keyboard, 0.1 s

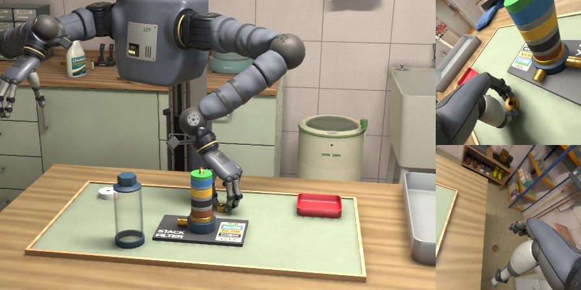R -509 452 1604, 0 100 0, -58 0 -81, 96, tips 15 -12 123, 21 106 124, 4 106 125, -13 107 122, -28 104 102. L 12 665 1469, 0 100 0, -79 0 62, 24, tips 15 -28 124, 23 -67 125, 7 -66 126, -10 -43 56, -22 -42 51. Base. Camera 693, 0 33 95, 100 0 0

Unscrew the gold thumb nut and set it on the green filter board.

L> z3 thumb 0 1 0 index 0 -1 0 middle 0 -1 0
